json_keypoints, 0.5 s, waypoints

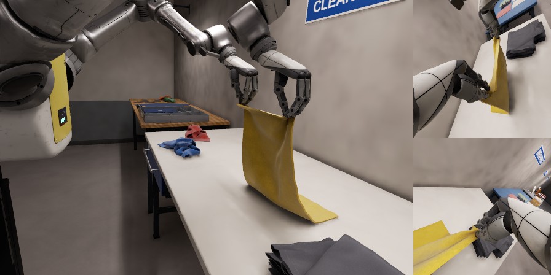R 657 -232 1147, 10 1 -100, 57 -82 5, 0, tips 17 40 135, 27 55 136, 8 55 136, -11 51 132. L 658 17 1148, 10 0 -100, -57 82 -5, 0, tips 17 -45 135, 29 -58 137, 6 -57 135, -11 -52 132. Base. Camera 259 -734 1227, 33 91 -24, 94 -33 3
{"right": {"points": [645.3, -233.0, 1266.7, 651.2, -224.2, 1146.7, 662.7, -240.5, 1147.8], "thumb": [16.8, 40.3, 134.7], "index": [26.9, 55.1, 136.1], "middle": [8.2, 55.3, 136.2], "ring": [-11.1, 51.4, 131.5]}, "left": {"points": [646.4, 16.8, 1267.8, 652.4, 25.3, 1147.8, 663.9, 9.0, 1148.9], "thumb": [17.5, -44.6, 135.0], "index": [29.1, -57.9, 136.8], "middle": [5.8, -56.5, 135.0], "ring": [-11.1, -51.7, 131.6]}, "base": [0.0, 0.0, 0.000]}

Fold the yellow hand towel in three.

{"right": {"points": [652.0, -233.1, 1261.2, 656.6, -225.0, 1141.1, 668.1, -241.3, 1142.1], "thumb": [20.9, 72.5, 120.3], "index": [20.4, 34.8, 126.9], "middle": [5.6, 45.0, 130.3], "ring": [-11.1, 51.6, 131.5]}, "left": {"points": [651.7, 18.0, 1262.0, 656.8, 26.8, 1142.0, 668.3, 10.5, 1142.9], "thumb": [21.8, -76.3, 119.5], "index": [20.7, -37.5, 127.9], "middle": [5.6, -48.2, 130.7], "ring": [-11.2, -52.0, 131.6]}, "base": [-51.1, 0.0, 0.001]}
